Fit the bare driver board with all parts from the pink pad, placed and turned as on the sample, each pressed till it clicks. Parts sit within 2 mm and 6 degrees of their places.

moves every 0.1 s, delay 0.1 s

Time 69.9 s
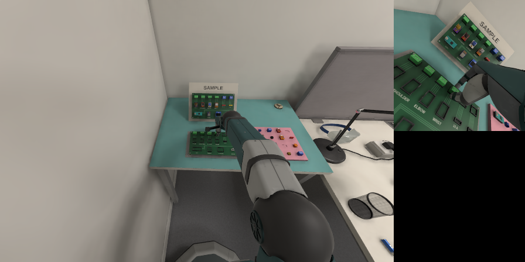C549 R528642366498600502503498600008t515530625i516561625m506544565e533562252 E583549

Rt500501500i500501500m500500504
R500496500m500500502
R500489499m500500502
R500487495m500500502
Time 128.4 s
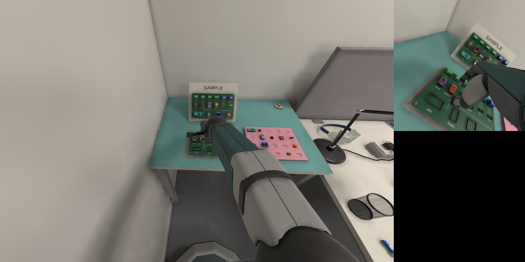C549 R507634350487599501505500600021t515522624i515571626m506543574e526549239 E583549

B525500500
B538500500
B549500500
B558500500
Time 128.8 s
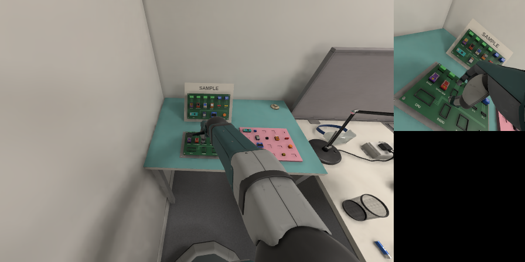C549 R507634350487599501505500600021t515522624i515571626m506543574e527549239 E583549

B563500500
B565500500
B564500500
B560500500
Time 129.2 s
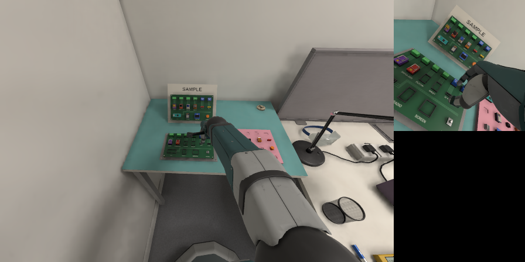C549 R507634350487599501505500600021t515522624i515571626m506543574e526549239 E583549

B553500500
B543500500
B532500500
B518500500
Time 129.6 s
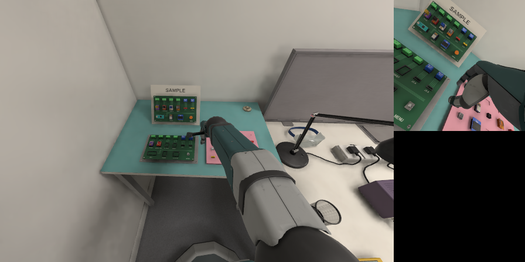C549 R506634350487599501505500600021t515522624i515571626m506543574e526549239 E583549

hold
hold
hold
hold
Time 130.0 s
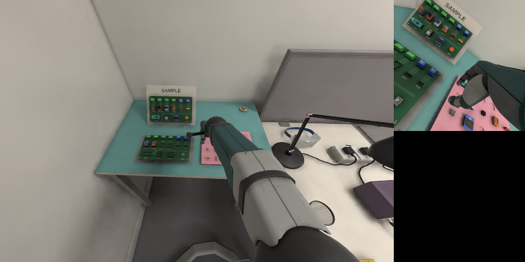C549 R507634350487599501505500600021t515522624i515571626m506543574e526549239 E583549

hold
hold
R514500486500500499500t500499500i500501500
R527500471501500497500
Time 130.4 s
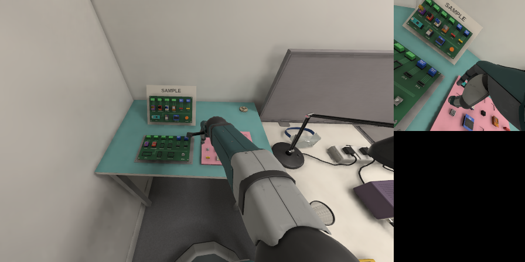C549 R507634350487599501505500600021t515522624i515571626m506543574e526549239 E583549

R534499464501500496500
R533500465500500496500
R531507469500500496500
R526512473500500497500
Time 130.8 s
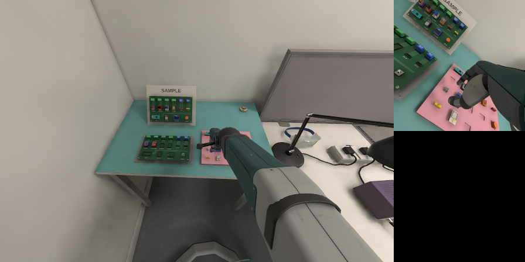C549 R519634337492600502505498600022t515521624i515572626m506543574e530542229 E583549

R516513484500500498500
R507512495
R502508500
R501504500
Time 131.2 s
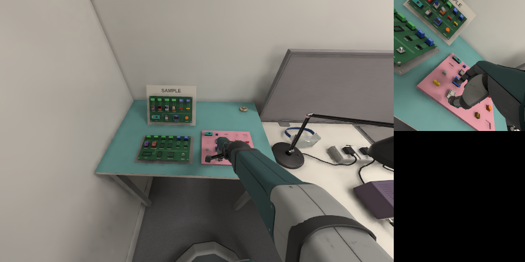C549 R526639330495600503505498600022t515521624i515572626m506543574e532540225 E583549

hold
hold
hold
R501508499
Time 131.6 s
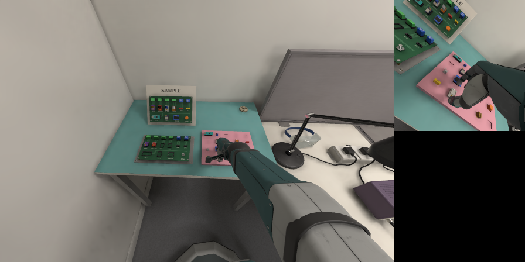C549 R526640330495600502505498600022t515521624i515572626m506543574e532540225 E583549

R502514498
R501513499
R501506499500500500500
R500502499
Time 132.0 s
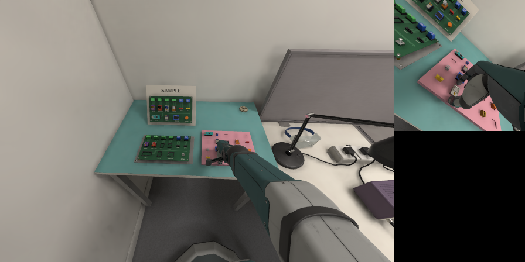C549 R526644329495600502505498600022t515521624i515572626m506543574e532541227 E583549

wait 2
Rt500504500i500494499
hold
Rt500504500i500494500
Rt500504500i500496500
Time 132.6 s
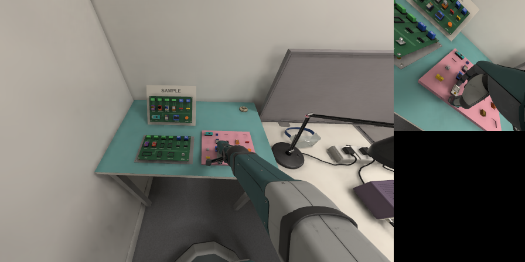C549 R526645329495600502505498600018t515523624i515568625m506543574e532541227 E583549

Rt500504500i500496500
R500501500500500500500t500504500i500495500
Rt500502500i500501500
Rt500504499i500497499m500500499
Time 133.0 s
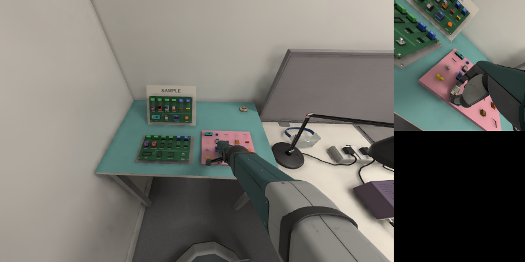C549 R526644329495600502505498600014t515525624i515565626m506543574e532541227 E583549

Rt501507498i501494498m500500497
hold
R501500500i501494499m500500497
R501496500m500500497
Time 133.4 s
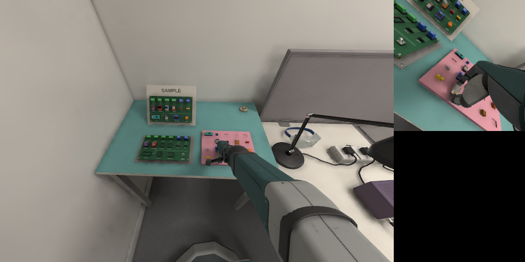C549 R526645329495600502505498600012t515527624i515563625m506544572e532541227 E583549

R500490500m500500497
R500483500m500500497
R498479506m500500497
R494478517501500501500
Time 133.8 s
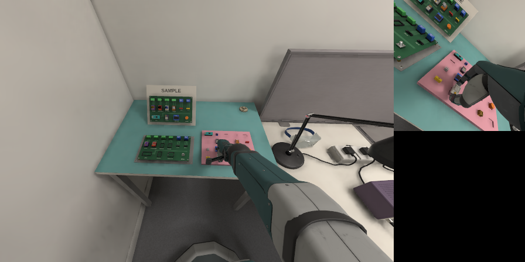C549 R526641329495600502505498600012t515527624i516563625m506544568e532540225 E583549

R489483528501501502500m500500497
R487492537501501502500
R485498541502500502500
R484500543502500502500
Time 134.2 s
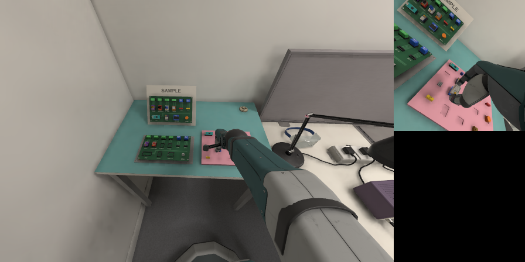C549 R523634340493600503506498600012t515527624i516563625m507544565e531543230 E583549

R486500535
R492500522
R496500510
R498499503501500500500
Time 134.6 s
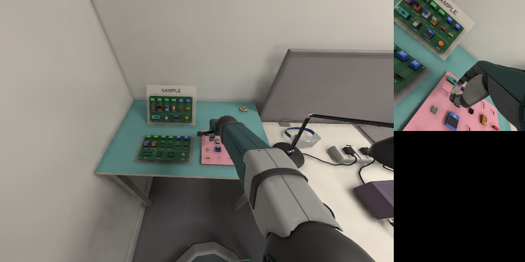C549 R518634354491600504506497600012t515527624i516563625m507544565e530550241 E583549

R499500500501500500500
hold
hold
B497500500
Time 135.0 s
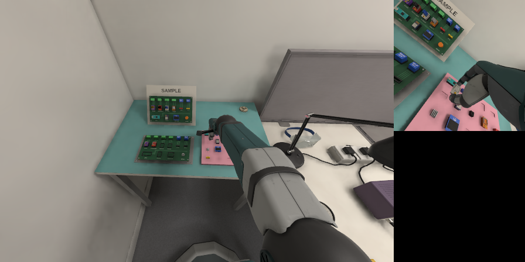C549 R517634355491599505506496600012t515527624i516563625m507544565e529551241 E583549

B488500500
B475500500
B462500500
B451500500
